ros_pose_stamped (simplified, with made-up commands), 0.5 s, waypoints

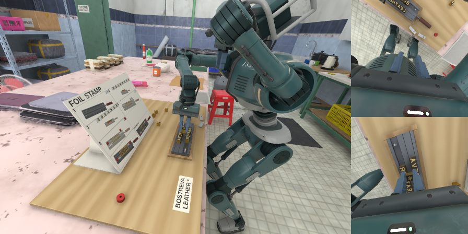R 372 119 92, 3 10 -99, 95 -31 0, 17. L 208 -26 348, 0 -1 -100, 7 -100 1, 32. Base. Camera 478 714 480, -9 -87 -48, -100 7 6
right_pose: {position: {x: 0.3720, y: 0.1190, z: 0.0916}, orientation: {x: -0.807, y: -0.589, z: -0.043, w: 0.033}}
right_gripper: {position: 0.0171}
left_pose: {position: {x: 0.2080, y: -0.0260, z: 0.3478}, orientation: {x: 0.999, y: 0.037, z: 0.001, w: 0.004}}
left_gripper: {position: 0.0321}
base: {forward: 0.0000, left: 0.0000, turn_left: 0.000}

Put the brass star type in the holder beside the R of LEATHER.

right_pose: {position: {x: 0.3597, y: 0.1489, z: 0.0914}, orientation: {x: -0.793, y: -0.604, z: -0.063, w: 0.046}}
right_gripper: {position: 0.0091}
left_pose: {position: {x: 0.2080, y: -0.0259, z: 0.3480}, orientation: {x: 0.999, y: 0.038, z: 0.000, w: 0.004}}
base: {forward: 0.0002, left: 0.0001, turn_left: 0.000}
